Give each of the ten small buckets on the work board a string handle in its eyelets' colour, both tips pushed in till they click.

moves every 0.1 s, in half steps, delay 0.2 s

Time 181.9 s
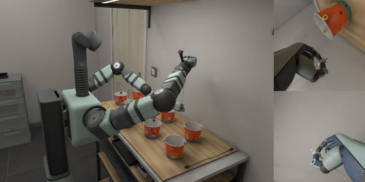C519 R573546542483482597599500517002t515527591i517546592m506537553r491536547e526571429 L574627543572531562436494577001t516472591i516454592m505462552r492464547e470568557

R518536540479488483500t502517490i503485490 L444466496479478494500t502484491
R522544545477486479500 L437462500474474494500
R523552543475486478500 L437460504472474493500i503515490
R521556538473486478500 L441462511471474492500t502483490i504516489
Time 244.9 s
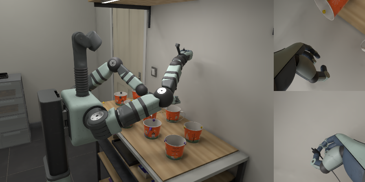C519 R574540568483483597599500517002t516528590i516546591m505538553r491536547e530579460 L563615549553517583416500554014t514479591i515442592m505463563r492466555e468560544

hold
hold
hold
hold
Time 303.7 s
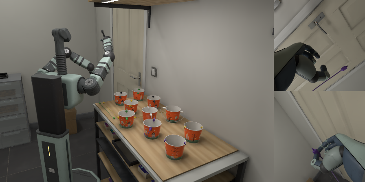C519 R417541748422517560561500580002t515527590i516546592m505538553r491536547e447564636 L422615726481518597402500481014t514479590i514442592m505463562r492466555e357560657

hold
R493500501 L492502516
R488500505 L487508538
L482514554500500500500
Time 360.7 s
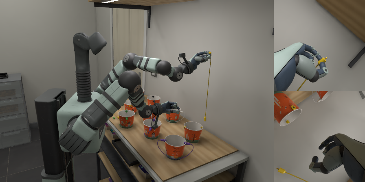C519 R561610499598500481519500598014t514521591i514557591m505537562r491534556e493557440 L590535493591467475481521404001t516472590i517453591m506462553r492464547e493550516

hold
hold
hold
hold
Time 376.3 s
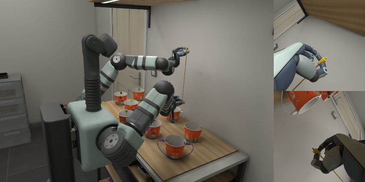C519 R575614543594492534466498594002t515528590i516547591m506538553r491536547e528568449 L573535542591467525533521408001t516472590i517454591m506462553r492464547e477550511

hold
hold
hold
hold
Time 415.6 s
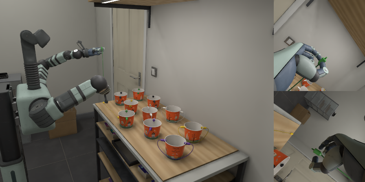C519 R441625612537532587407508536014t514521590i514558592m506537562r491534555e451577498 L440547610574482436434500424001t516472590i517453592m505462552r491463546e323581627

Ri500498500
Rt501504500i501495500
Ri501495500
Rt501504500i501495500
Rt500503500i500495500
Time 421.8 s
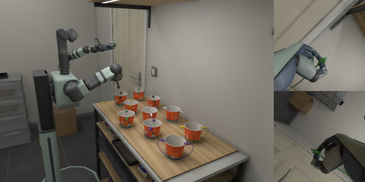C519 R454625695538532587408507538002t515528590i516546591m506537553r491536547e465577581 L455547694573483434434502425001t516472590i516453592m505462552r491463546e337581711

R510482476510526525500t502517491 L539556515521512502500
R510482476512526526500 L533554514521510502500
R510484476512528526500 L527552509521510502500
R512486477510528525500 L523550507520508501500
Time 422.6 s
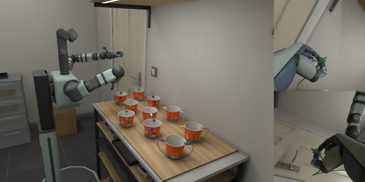C519 R460619686555538574432469566001t516528590i516546592m506538553r491536547e470579572 L468570700563505422423520439001t516471590i516453592m505462552r491463546e349583713

R515490479509528527500 L510540498518502505500
R514492480509528527500 L509538500518502505500
R513492482509526527500i504484489 L507538499519500503500
R515492483509526527500 L506538496519500503500
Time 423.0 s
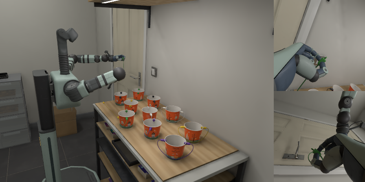C519 R463617683560544567450455574001t516528590i516546592m506538553r491536547e471581569 L471579701560516422421525444001t516471590i516453592m505462552r491463546e353583713

R516492481509526527500 L507536495520500505500
R516494481509526527500 L506536496520500505500
R516496481509528527500 L504534496518500505500
R515496483508528529500 L503534495518500505500
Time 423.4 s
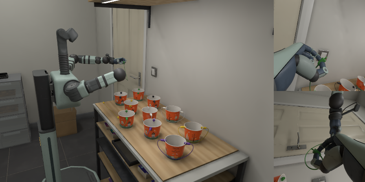C519 R467616679563554557479441578001t516528590i516546592m506538553r491536547e472582568 L473589701559530425420531449001t516471590i516453592m505462552r491463546e355582713

R514498485506526528500 L503532495518500505500
R517498484506526528500e505548521 L503532495518500505500t501484492
R517500484507528526500 L504532496519500503500
R517502484507528526500 L504532496521498504500
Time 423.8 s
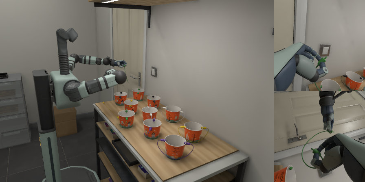C519 R470616676561563548507435576001t516528590i516546592m506538553r491536547e473587570 L474597701558542430419534453001t516471590i516453592m505462552r491463546e356581712

R517502484506528528500 L504530496520498505500
R517502484506528528500e484518541 L503528495518500505500
R514504485507528526500e478482538 L504528496518500505500
R513506487507526526500e474432525 L504530496520500505500
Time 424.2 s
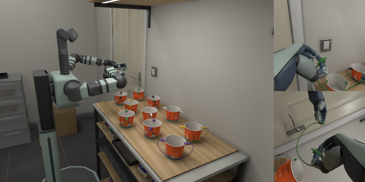C519 R474617673555573540534436569001t516528590i516546592m506538553r491536547e473597578 L475605701557553437418538458001t516471590i515453592m505462552r491463546e358580712

R516508486506528528500e468408515 L504528496520500505500
R520506483506530528500e465412512 L506526496521500504500
R518508482508530529500e470438512 L508528497521500504500
R517508484509528527500e474458512 L510528498520500505500
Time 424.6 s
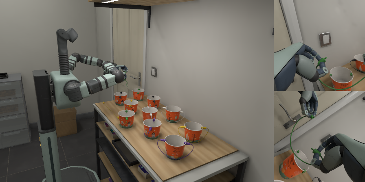C519 R477619670547581534559442557001t516528590i516546592m506538553r491536547e467586584 L477611701554563445416540463001t516471590i515453592m505462552r491463546e360579711

R518512487507528526500e479472510 L511528501520502505500
R515514488506528528500e479476512 L512528499520502505500
R514516489506528528500e479476512 L513528502520502505500
R513516488507528526500e479478512 L514526503522502505500
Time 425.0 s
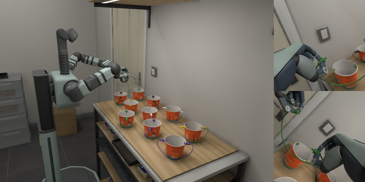C519 R481621667537588530579453539001t516528590i516546592m506538553r491536547e461576586 L479618702552572454414542470001t516471590i515453592m505462552r491463546e364577710

R513518488507528526500e481482511 L516526504522504505500
R514520489506526528500e481486511 L519526503521504506500
R514520489506526528500e483488512 L521526504521504506500
R514522489507528526500e484492514 L523526507521504506500
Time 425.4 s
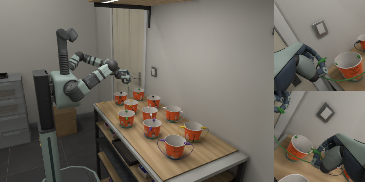C519 R484626666525593528593469519001t516528590i516546592m506538553r491536547e457571588 L482624704548580465412543478001t516471590i515453592m505462552r491463546e370576708

R512524490505528525500e487500518 L525524508523506507500
R511526492505526525500e489506517 L525524508523506507500
R508522493505522521500e490504515 L523520507520506505500
R507514495504518515500e491504513 L518514505513504505500
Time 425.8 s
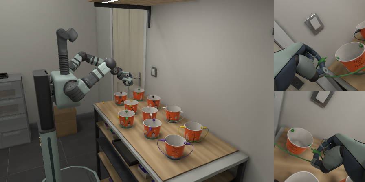C519 R486631664512595529599488499001t516528590i516546592m506538553r491536547e454569590 L487630706543587476410541489001t516471590i515453592m505462552r491463546e377575705

R502506496503510508500e493502510 L509506500508502502500
R497502496 L501500498
Lt500484491i504517488
hold
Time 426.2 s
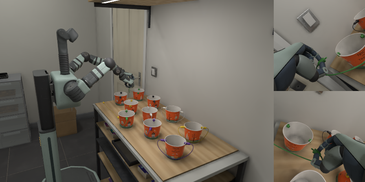C519 R488634664504595530599500486001t516528590i516546592m506538553r491536547e452569593 L490634708539591484408539495001t516471590i515453592m505462552r491463546e383576703

hold
hold
Rt501516491
hold
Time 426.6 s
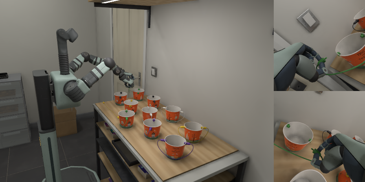C519 R488634664504595531599500486001t516528590i516546592m506538553r491536547e452569592 L490634708539591485408539496001t515471590i515453592m505462552r491463546e383576703

hold
hold
hold
hold
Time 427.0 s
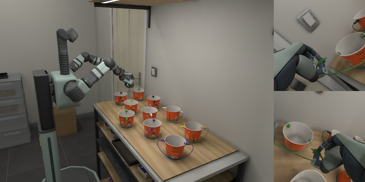C519 R488634664504595531599500486001t515528590i516546592m506538553r491536547e452569592 L490634708539591485408539496001t514471590i515453592m505462552r491463546e383576703

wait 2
R512516495497500501500e498508508 L512518495
R525534490496502500500e500514513 L525538490
R538546490495502502500e505524516 L539554488502502501500
R547550492495502502500e512536515 L547554488504502500500
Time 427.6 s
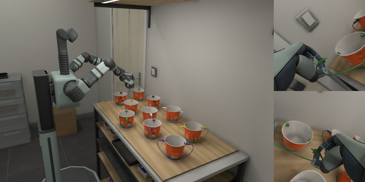C519 R489637663504596529599500486001t515528590i516546592m506538553r491536547e452569593 L492637708539591485408539496001t514471590i515453592m505462552r491463546e384576703

R550544494 L549548487
R548534493498500499500 L548534488
R542520497 L542522488
R533512501 L533512488
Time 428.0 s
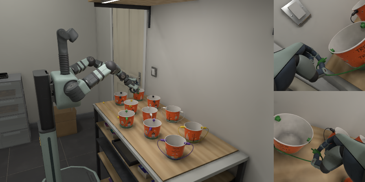C519 R499647663504596526599500485001t515528590i516546592m506538553r491536547e454575595 L502648706539591486408539497001t514471590i515453592m505462552r491463546e395585700

R518506500 L518504491
R505502498
hold
hold
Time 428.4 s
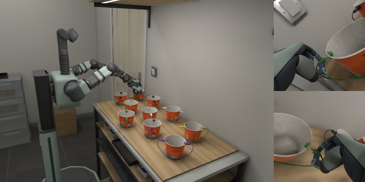C519 R506649663504597526599500485001t515528590i516546592m506538553r491536547e455579597 L508650705539591486408539497001t514471590i515453592m505462552r491463546e402591696

hold
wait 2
R497498501 L499498493500498500500
R498496504 L498498490500496500500
R498496504 L497496487
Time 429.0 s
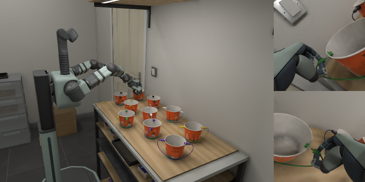C519 R506649663504597526599500485001t515528590i516546592m506538553r491536547e455580597 L508650705539591486408539497001t514471590i515453592m505462552r491463546e402591696

R500498504 L498496490
R499500506 L497498487
R498498508 L498498486
R497498505
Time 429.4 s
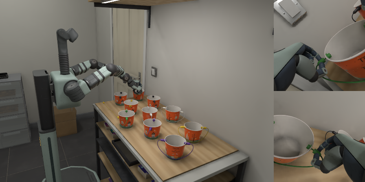C519 R506649665504597526599500485001t515528590i516546592m506538553r491536547e454580598 L508650703539591487408539495001t514471590i515453592m505462552r491463546e402590696

hold
hold
R498500504502500514500 L497500487500498487500
R500500504504502529500 L496500487499498470500
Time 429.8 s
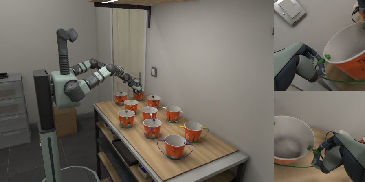C519 R506649665504597525599500485001t514528590i516546592m506538553r491536547e453581599 L508650703539591487408539495001t512471590i515453592m505462552r491463546e402589696

R500500504504500536500 L496502487496498464500
R497500505502500532500 L496504487496498469500t505485492i504517487
R496500504501498507500 L498502486497498492500
R493498505501498480500 L502502483500500518500
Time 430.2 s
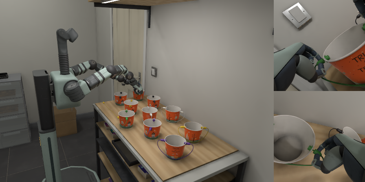C519 R506649666486595527597519484001t513528590i515546592m506538553r491536547e454584600 L508650702556582487417556492001t511471590i515453592m505462552r491463546e399593700

R494496504501498467500 L503498481502502532500
R494498504499498466500 L500500482503502535500
R494498504500498478500 L500500487502502523500
hold
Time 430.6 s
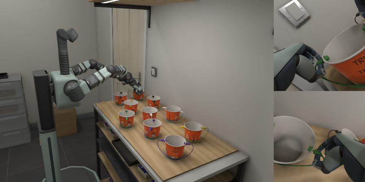C519 R506649666498596526599506484001t512528590i515546592m506538553r491536547e454583600 L508650702546588488411545492000t511471590i516453592m505462552r491463546e400591698

hold
R497498505500500500500
Lt507485492
R496500504
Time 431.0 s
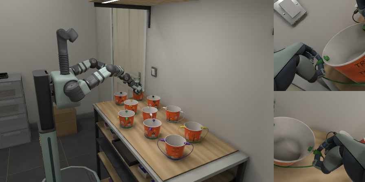C519 R506649666504596526599500484001t512528590i515546592m506538553r491536547e453582600 L508650702540591488408539492000t511471590i516453592m505462552r491463546e401588696

R496500504501500503500 L498500486499500497500
R496500504499502515500 L496500485498494486500e492512512
R497500505499504529500 L495500484498488472500e485522521
R497502505498506535500 L495500484497484465500
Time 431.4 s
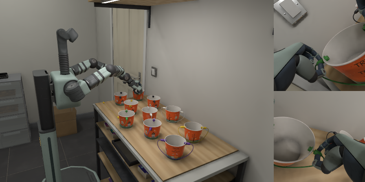C519 R506649666503597525599502483001t512528590i515546592m506538553r491536547e453582601 L508650702542590489409541491000t511471590i516453592m505462552r491463546e401588696

R496502504500506531500 L496500482497486462500
R490500506501504507500 L497502483496492464500
R491498504498500481500t507516491 L497500483497496470500
R490496502498498468500 L499498479499500493500
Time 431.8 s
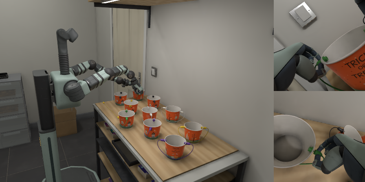C519 R506650667484595525595522478001t511529590i516546592m506538553r491536547e449590607 L508650702563577493423561481000t511471590i516453592m505462552r491463546e397593701

R490496502498498463500 L501498480500502518500
R492498503499498462500 L504498479502504532500t508485492
R493498505501498467500 L503498481502502537500
R495500506502498492500 L502498483502502537500
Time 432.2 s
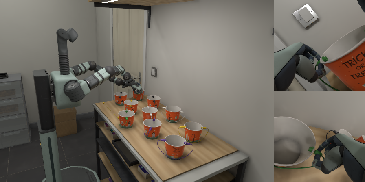C519 R506649667506597523598500478001t512529590i516546592m506538553r491536547e450586605 L508650702563577494423561480000t511471590i516453592m505462552r491463546e397595702

R496500504503500517500 L502498483501502534500
R496500504502500519500 L503498481500502522500
R496498504
R493500505501498503500
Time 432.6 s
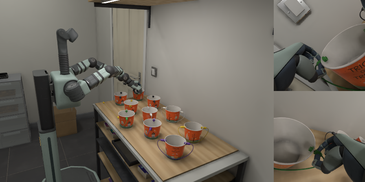C519 R506649667508597523598498478001t513528590i516546592m506538553r491536547e450585604 L507650702543590494411542481001t512471590i516453592m505462552r491463546e400587697

hold
L500500482
L500500482
R496498500 L500498487
R497498496500500500500 L501498489
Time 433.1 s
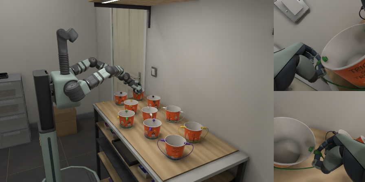C519 R506649667506597523598499478001t513528590i516546592m506538553r491536547e450586604 L507650702542591494410540481001t512471590i516453592m505462552r491463546e401586696

R498498495 L500498491500500500500
R498500495 L499498493t506488494i503513491
Lt502496498i501505497
L501498494t499500500i500500501
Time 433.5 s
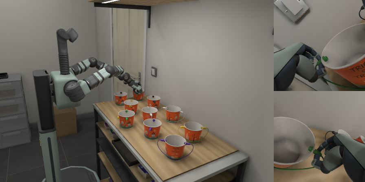C519 R506649666506597523598499478001t514528590i516546592m506538553r491536547e450585604 L507650702541591494410540481001t513471590i516453592m505462552r491463546e401586696

Lt499500500i500499500
Lt500501500
L498500495i500499499
Lt501503499i500498499
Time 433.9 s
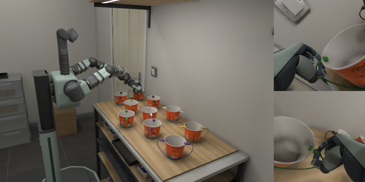C519 R506649666506597523598499478001t515528590i516546592m506538553r491536547e450585604 L507650702542591494410540481003t512472590i515452593m505462552r491463546e401586696

Lt501507500i499491499m500501503r500501502
Lt501509500i499489499m500502506r500501504
Lt501505501i499493500m500502506
Lt501501500m500500506r501501505
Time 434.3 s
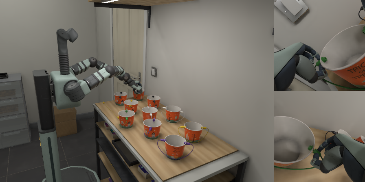C519 R506649667506597523598499478001t516528590i516546592m506538553r491536547e450585604 L507650701541591494410540481008t512476590i515448592m505462553r491464547e401586696

Lt501498500i500501500r501501504
Lm500499503r500501504
Lr500501503
hold
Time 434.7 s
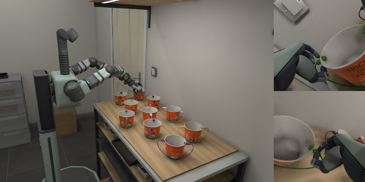C519 R506649667506597523598499478001t516528590i516546592m506538553r491536547e450585604 L507650701541591494410540481015t513480590i514441592m505464560r492465553e401586696

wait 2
R498498495
R496498494
hold
R498498495
hold
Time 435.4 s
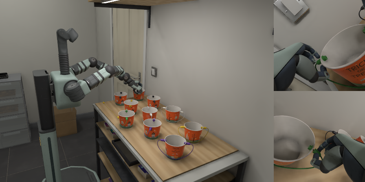C519 R506649666506597523598499478001t516528590i516546592m506538553r491536547e451585604 L507650701541591494410540481013t514479590i514442591m505463562r492466555e401586696

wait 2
L501498498512508499500
L503496499521516499500
L504496500525520499500
L504496502523520498500
